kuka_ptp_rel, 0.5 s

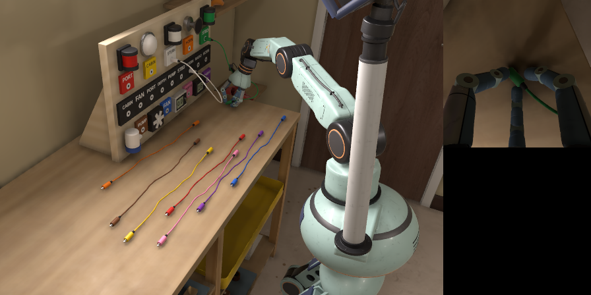R joints 45 68 38 -154 -64 -81, 550 -463 18, 30 14 -94, -85 -41 -33, 25, tips 0 -21 146, 17 10 146, -18 10 146. Torso joints 283. Base. Camera -104 1043 877, 34 -76 -56, -90 -44 4

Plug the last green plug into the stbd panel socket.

PTP_REL {A1 -0.08, A2 -0.15, A3 0.27, A4 0.03, A5 0.16, A6 0.01}
GRIP(14.6)
SET_thumb({thumb_x 0.0, thumb_y 4.7, thumb_z -1.7})
SET_index({index_x -8.0, index_y -4.1, index_z -2.4})
SET_middle({middle_x 6.9, middle_y -3.6, middle_z -2.0})
